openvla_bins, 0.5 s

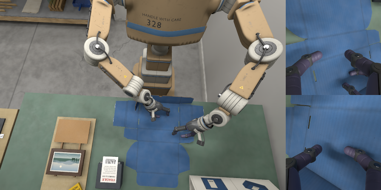R 115 119 794, 52 49 70, -85 26 45, 39, tips 0 -29 146, 0 27 146. L 183 202 694, -49 51 71, -87 -34 -36, 40, tips 0 29 146, 0 -28 147. Base. Camera 824, 1 -29 -96

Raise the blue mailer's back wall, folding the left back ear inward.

129 128 128 128 128 128 141 128 128 128 128 128 128 195 141 157 129 119 136 80 128 128 128 128 128 128 128 128 128
